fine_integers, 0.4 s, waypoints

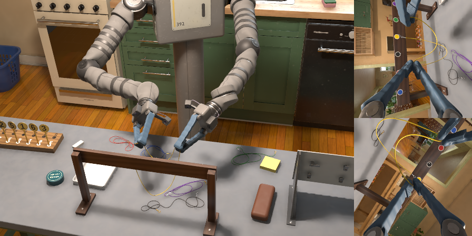R 755 -320 1018, 96 -24 -13, 26 64 73, 1. L 807 -193 1015, 56 -77 -31, -12 30 -95, 0. Camera 1907 -356 1965, -79 12 -60, 18 98 -5
75460,-31954,101757,8712,14796,4290,109,80724,-19345,101485,-6130,21737,-15290,0

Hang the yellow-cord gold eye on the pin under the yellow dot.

80502,-33909,102008,7382,14251,731,0,80781,-19354,101289,-6163,21648,-15330,2000
